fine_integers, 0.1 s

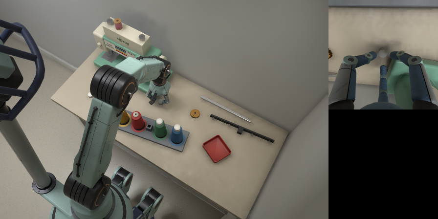R 471 63 46, 1 3 -100, 29 96 3, 36, tips 0 -26 147, 23 13 147, -22 13 147. Base. Camera -53 -358 1230, 36 28 -89, 56 -83 -3
47068,6289,4587,4641,30991,451,3618,0,-2604,14670,2253,1347,14653,-2248,1301,14696,0,0,0

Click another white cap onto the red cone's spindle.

46930,6261,3887,4641,30984,455,3600,0,-2600,14673,2260,1361,14649,-2234,1305,14700,-2,5,1
